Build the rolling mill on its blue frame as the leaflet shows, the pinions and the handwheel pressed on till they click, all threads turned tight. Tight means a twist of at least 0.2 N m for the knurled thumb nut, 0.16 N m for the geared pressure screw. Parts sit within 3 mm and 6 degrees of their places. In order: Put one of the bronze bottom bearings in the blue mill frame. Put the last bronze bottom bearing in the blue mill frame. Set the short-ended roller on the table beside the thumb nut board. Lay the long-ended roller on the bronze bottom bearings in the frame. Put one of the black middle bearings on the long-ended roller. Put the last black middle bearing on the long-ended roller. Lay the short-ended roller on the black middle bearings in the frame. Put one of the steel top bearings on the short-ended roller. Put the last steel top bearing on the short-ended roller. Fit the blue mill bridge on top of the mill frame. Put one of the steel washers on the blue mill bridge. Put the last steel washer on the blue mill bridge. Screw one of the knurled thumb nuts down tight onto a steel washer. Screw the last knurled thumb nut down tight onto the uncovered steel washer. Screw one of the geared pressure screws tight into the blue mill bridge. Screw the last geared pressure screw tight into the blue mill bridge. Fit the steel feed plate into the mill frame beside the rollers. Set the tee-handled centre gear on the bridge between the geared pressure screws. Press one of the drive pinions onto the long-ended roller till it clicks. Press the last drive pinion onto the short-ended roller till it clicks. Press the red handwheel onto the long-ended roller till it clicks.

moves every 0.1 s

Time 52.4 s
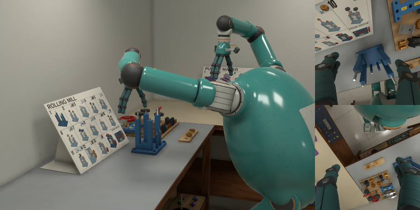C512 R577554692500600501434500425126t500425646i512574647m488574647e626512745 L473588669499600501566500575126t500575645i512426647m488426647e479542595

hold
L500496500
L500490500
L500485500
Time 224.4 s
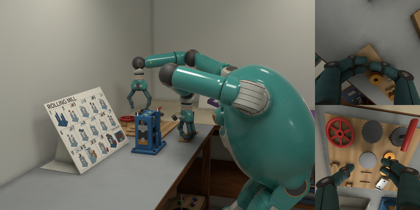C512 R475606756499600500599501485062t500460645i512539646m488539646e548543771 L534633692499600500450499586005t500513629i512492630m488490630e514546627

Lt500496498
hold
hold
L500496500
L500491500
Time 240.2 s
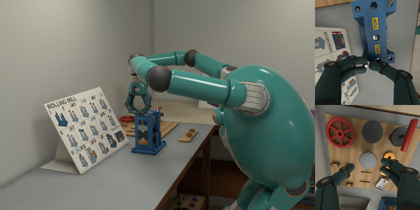C512 R475606756499600500599501485062t500460645i512539646m488539646e548543771 L479592653500600502587501450002t500511629i512492630m488490630e504543581

L500504500
L500504500
L500504500
L500503500
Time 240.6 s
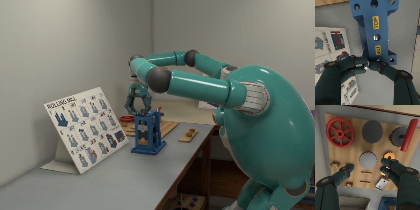C512 R475606756499600500599501485062t500460645i512539646m488539646e548543771 L479594653500600502587501450002t500511629i512492630m488490630e504544581

hold
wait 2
Lt500501500i500498500m500499500
Lt500504500i500494500m500496500
Lt500505501i500493501m500495501
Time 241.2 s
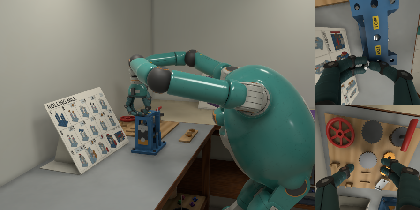C512 R475606756499600500599501485062t500460645i512539646m488539646e548543771 L479594653500600502587501450004t500511629i512491630m488490630e504544581

Lt500505501i500493501m500494501
Lt500505501m500495501
Lt500504501m500496501
L500499500t500506501i500495500m500494501
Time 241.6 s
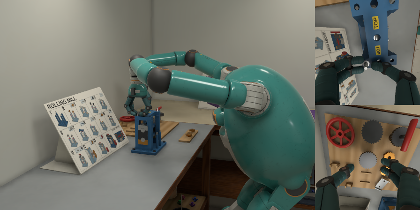C512 R475606756499600500599501485062t500460645i512539646m488539646e548543771 L479594653500600502587501450014t500516629i512485630m488485630e504544581

L500491500t500508502i500493501m500491501
L501480501t500507501i500495500m500493501
L507469508500498501500t500502500i500498500m500498500
L516467516499496500500t500499499m500501499
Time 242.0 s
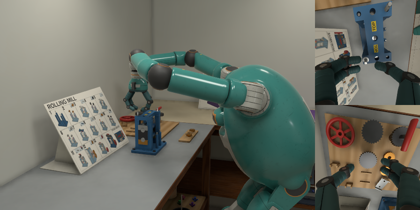C512 R475606756499600500599501485062t500460645i512539646m488539646e548543771 L480586654499600502587502451028t500524630i512479631m488478631e505540583

L526481526499495500500
L534499533499494500500t500498500m500502500
L538509536500495500500
L538511536500495500500
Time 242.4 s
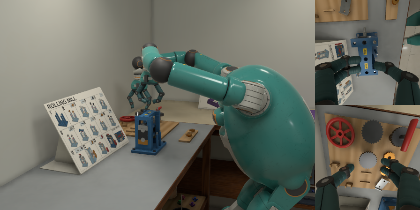C512 R475606756499600500599501485062t500460645i512539646m488539646e548543771 L494583668499600501591501458025t500521630i512480631m488480631e506537594

L538512536500495500500e505499532
L538512537500496499500e508497533
L538512536500496499500e509500535
L537513536500495500500e511502537
